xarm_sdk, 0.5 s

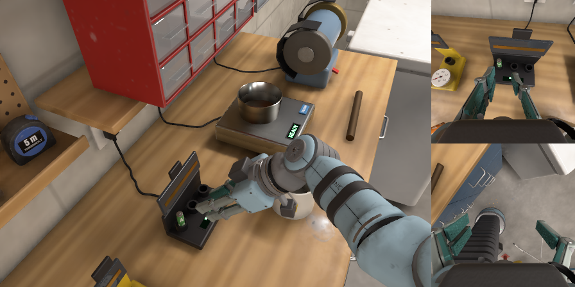R 553 -212 246, 0 0 -100, 0 -100 0, 120. L 366 620 129, 43 54 -73, 78 -62 0, 32. Camera -6 710 653, 69 -19 -70, -31 -95 -5
right.set_servo_cartesian([552.6, -211.8, 246.3, -179.9, 0.1, 0.0])
right.set_gripper_position(850)
left.set_servo_cartesian([365.7, 619.6, 129.5, -179.8, -43.1, 51.2])
left.set_gripper_position(229)

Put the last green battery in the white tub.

right.set_servo_cartesian([552.8, -211.5, 246.2, -180.0, 0.1, 0.0])
left.set_servo_cartesian([367.1, 638.0, 116.2, -179.6, -44.7, 51.6])
